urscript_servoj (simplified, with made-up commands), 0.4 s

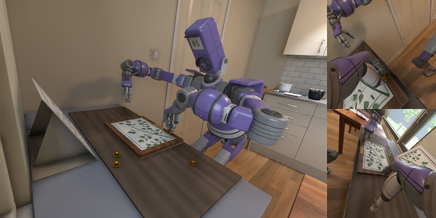R joints 143 79 -96 97 123 -76 -53, 481 -333 130, 0 0 -100, 36 93 0, 96, tips 15 -11 123, 24 105 124, 6 105 125, -10 40 66. L joints 119 49 -80 128 99 -61 -19, 385 32 63, 1 1 -100, 9 100 1, 6, tips 14 -37 124, 23 -60 125, 5 -56 123, -10 -43 56. Torso joints 253. Base. Camera 838 597 383, -54 -79 -30, -84 54 11
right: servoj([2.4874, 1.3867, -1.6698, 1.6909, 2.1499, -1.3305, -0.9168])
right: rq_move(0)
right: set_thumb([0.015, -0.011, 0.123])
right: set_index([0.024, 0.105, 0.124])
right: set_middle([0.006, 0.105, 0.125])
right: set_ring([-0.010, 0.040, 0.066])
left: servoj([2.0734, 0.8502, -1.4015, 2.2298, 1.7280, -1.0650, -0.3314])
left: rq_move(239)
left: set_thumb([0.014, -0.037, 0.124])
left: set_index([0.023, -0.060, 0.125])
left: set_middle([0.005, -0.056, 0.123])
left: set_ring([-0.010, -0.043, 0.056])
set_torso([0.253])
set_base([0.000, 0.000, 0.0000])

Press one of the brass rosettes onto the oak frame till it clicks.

right: set_thumb([0.015, -0.011, 0.124])
right: set_index([0.024, 0.105, 0.125])
left: servoj([2.0655, 0.8479, -1.4069, 2.2252, 1.7210, -1.0629, -0.3350])
left: rq_move(255)
left: set_thumb([0.018, -0.054, 0.117])
left: set_index([0.021, -0.046, 0.120])
left: set_middle([0.005, -0.051, 0.121])
left: set_ring([-0.010, -0.042, 0.056])
set_base([0.000, 0.000, -0.0001])
